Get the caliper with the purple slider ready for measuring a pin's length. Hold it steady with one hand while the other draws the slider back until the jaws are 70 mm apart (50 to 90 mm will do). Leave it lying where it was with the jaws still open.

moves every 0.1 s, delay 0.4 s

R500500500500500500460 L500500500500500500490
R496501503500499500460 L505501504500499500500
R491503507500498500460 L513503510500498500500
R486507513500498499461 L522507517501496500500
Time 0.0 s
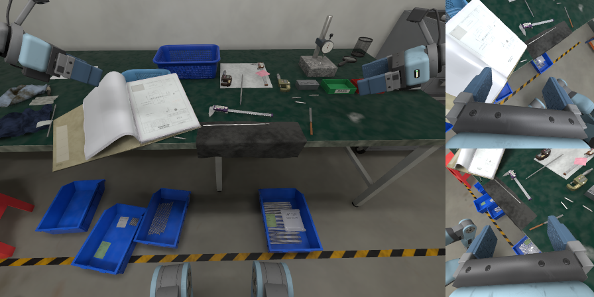C548 R591556366432558545555500584094e654588270 L422547357555568549573489433094e343576275

R481510517499497499500 L529510522501495501500
R477512520499496499500 L535512526501494501500
R474514522500495499500 L539514528502493501500
R474515522500495499500 L540516528502492501500
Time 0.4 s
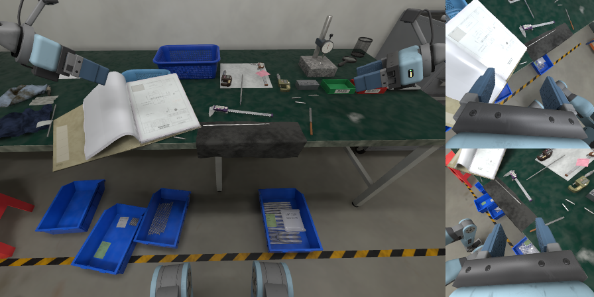C548 R588557369431558543553499585038e652588274 L428549361553568551576490435084e347578280

R475515522500495499500 L540516528502492501500
R476517522500495498500 L539517528502493501500
R476518522499495498500 L539519528501493501500
R476519521499495499500 L539521527501492500500
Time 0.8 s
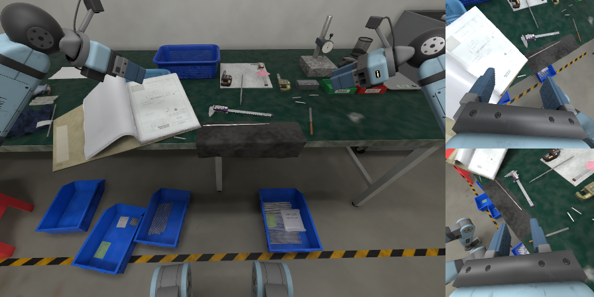C548 R576563378429560538547500588038e643591284 L444555373546567558582492443084e360582294

R476521520500495499500 L539521527502492500500
R477522520500495499500e476507516 L538523527502493501500
R478523519500495499500 L537525526502493501500
R479525518500495499500 L535528526501493501500
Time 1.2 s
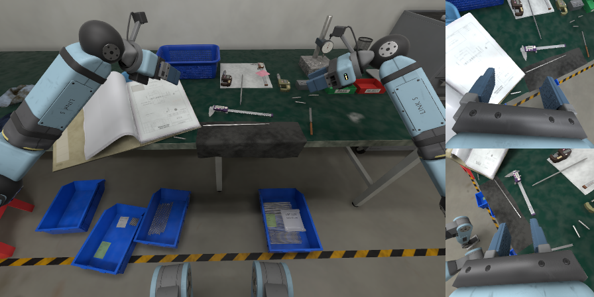C548 R566571388428562531539500592038e634592294 L462563386538567564588494453084e376585305

R479526517499496499500 L534529525501493501500
R480528515499496498500 L532532525502492501500
R481529513500495498500 L529535524502492500500
R483529511500495499500 L525536522501493500500e528506504
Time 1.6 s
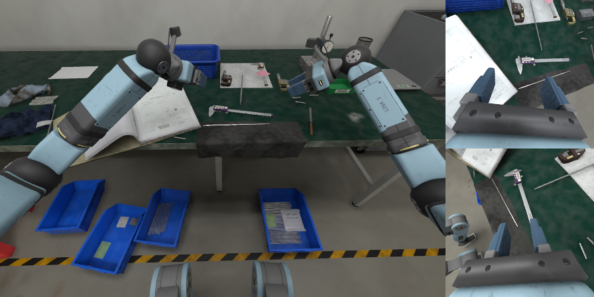C548 R556582397426563525531499595038e624594301 L478574397530566569593497462084e392588312

R486528509500496499500 L519536519501494501500e517495507
R490524506500497499500 L513533515501495501500e507490508
R492520503500497499500 L507528511501495500500e503490507
R495515502 L502521507501496500500e501492505
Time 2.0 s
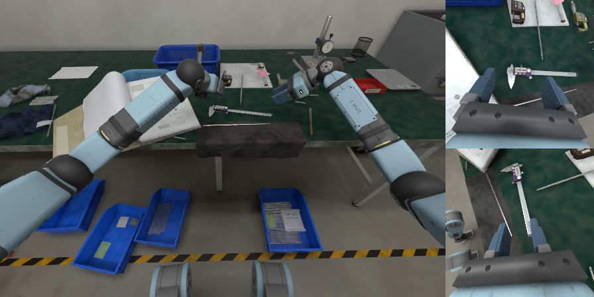C548 R547594403426565519524500597038e615596305 L492589408522565573596498473084e407591315

R496510501500499500500 L501514504e499494503
R498506500 L500509502500499500500e499497501
hold
hold
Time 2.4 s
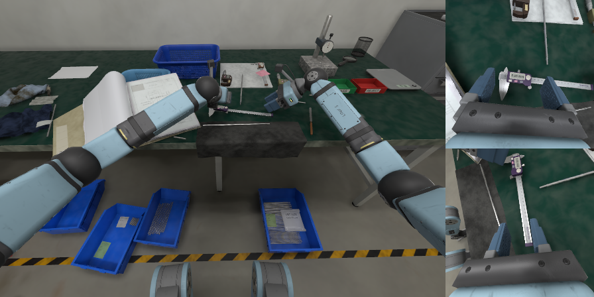C548 R543604405426566515520500598038e611597306 L496601413516563576598500480084e410587318

hold
hold
R504499504 L504499506e503490506
R506500507499499499500 L507500511e506483510
R502510506 L506509511e508491506
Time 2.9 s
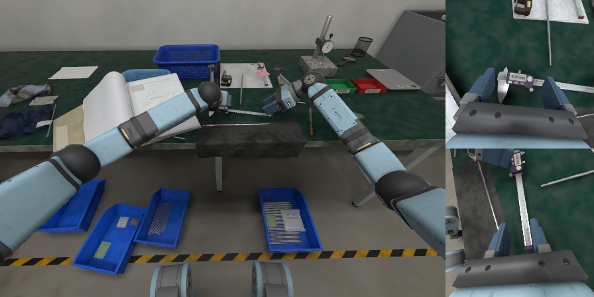C548 R543605405426566515519500598038e611598306 L496603414515563576598500481084e410586319

R496519503 L503520508
R495519501 L502519505
R497513500 L501512503
L500505501
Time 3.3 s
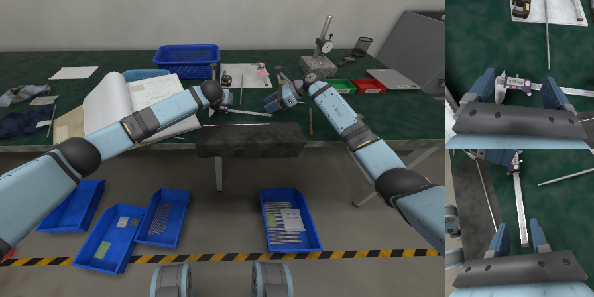C548 R544607407426566514518500598038e610597308 L498605417515563576598500481084e412582321

hold
R500500501 L500501500500500501500
hold
R500500500500500500469 L500500500500500500467
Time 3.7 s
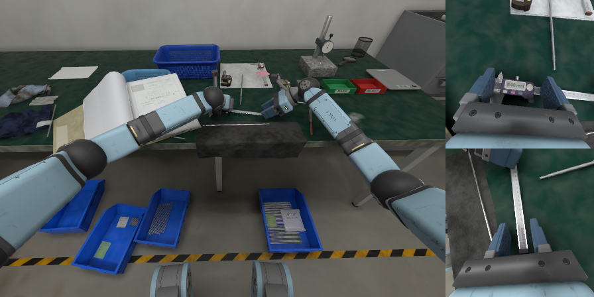C548 R543613407426566514519500598038e608599307 L498611419515563576598500481084e414584321

hold
hold
hold
hold
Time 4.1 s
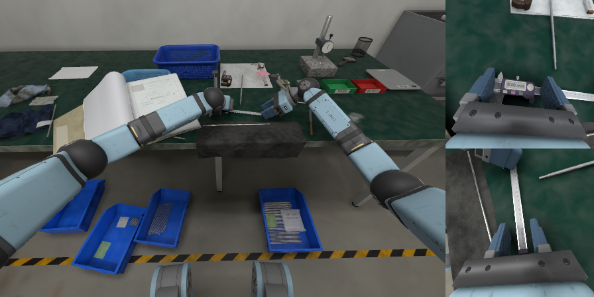C548 R543613407426566514519500598038e608598307 L498611419515563576598500481084e414584321

hold
hold
hold
L505500499e502496502
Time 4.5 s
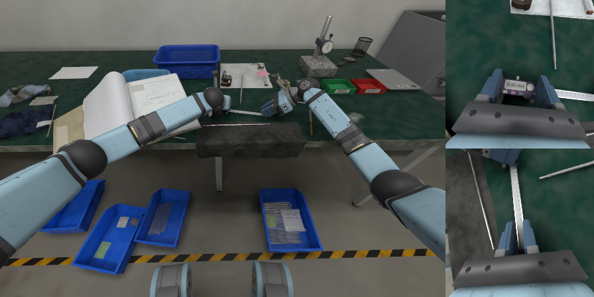C548 R543613407426566514519500598015e608599307 L498611419515563576598500481062e414584321

L510500498e505492505
L517500496e508489507
L521500496e511486508
L522500496e513485508
L521500496e514490506
L519500496e513490505
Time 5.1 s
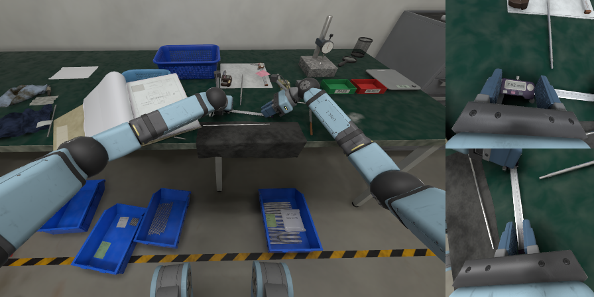C548 R543613407426566514518500598015e608598307 L502611418515563576598500481062e416581323

L517500497e513488506
L513500498e509491504
L508500498
L504500499
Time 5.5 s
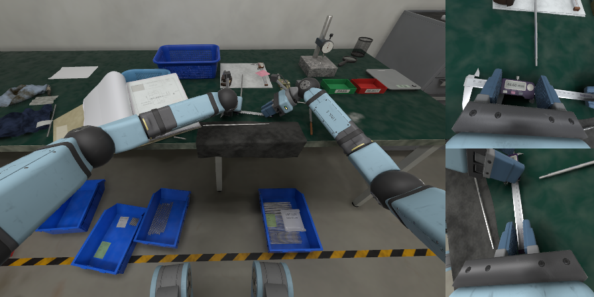C548 R543613407426566514519500598015e608598307 L511611416515563576598500481062e422576325

hold
hold
hold
R499500500500500500533 L501500500500500500526
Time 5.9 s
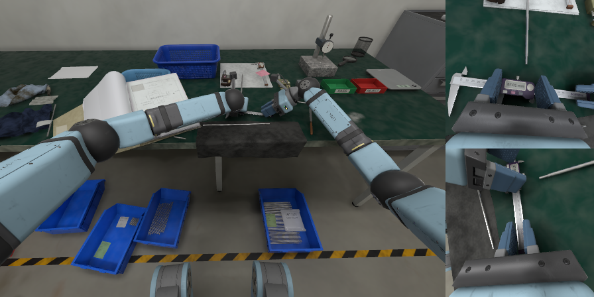C548 R543612407426566514519500598015e608598307 L515611416515563576598500481062e425573327

hold
hold
L499500500
hold
hold
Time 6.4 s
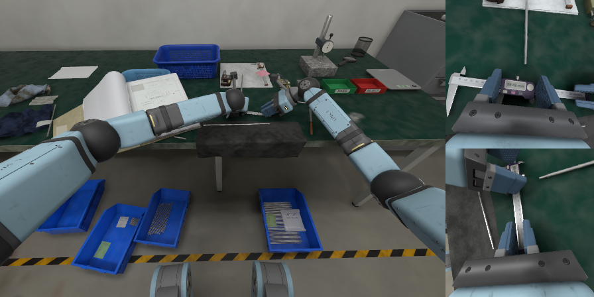C548 R542612407426566514519500598032e608598307 L516611415515563576598500481085e425573327

R501497500 L500497500
R502492500 L500491499
R504482499 L499482496
R507472498 L498472493
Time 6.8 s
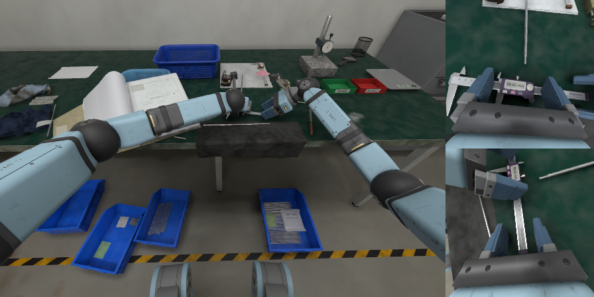C548 R542612407426566514519500598048e608598307 L515611415515563576598500481088e425573327

R512462498e509489503 L498462488
R518455497e511486504 L497455483
R520454496 L496454480
R521459496 L496459479
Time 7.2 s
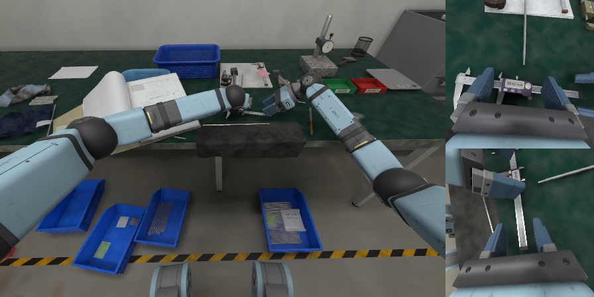C548 R544605407427566514519500598048e610596308 L515603414515563576598500481088e422570327

R518468497 L497467482
R514477498 L497478487
R508486499 L498487492
R503495499 L500495497
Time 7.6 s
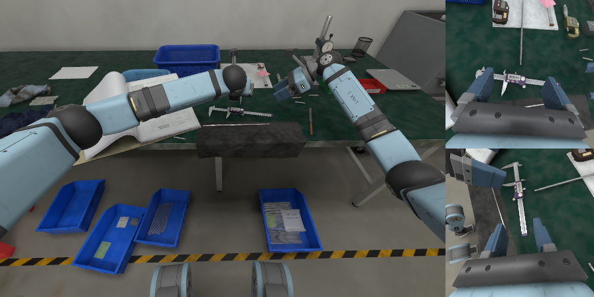C548 R553586405427566514519500598048e616590310 L514584405515563576598500481088e416563329

hold
hold
hold
hold
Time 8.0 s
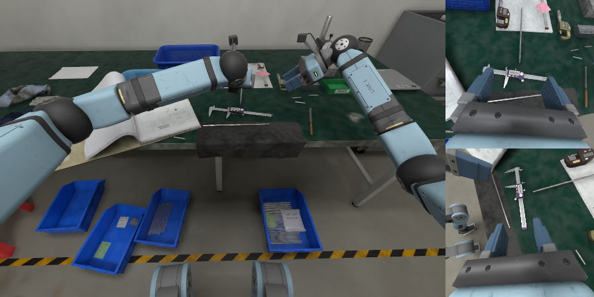C548 R557579404427566514519500598048e619586310 L513577401515563576598500481088e414561329

hold
hold
hold
hold
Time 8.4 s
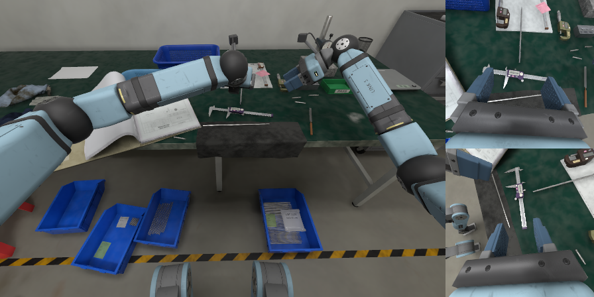C548 R557579404427566514519500598048e619587310 L513577401515563576598500481088e414561329

hold
hold
hold
hold
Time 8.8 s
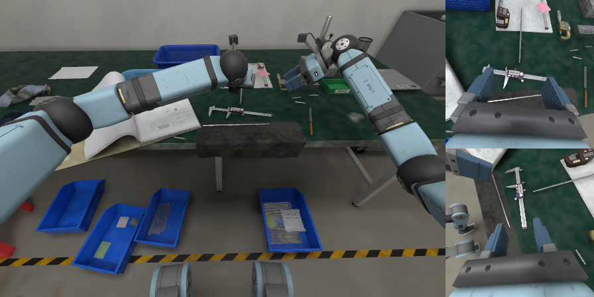C548 R557579404427566514519500598048e619587310 L513577401515563576598500481088e414561329

done
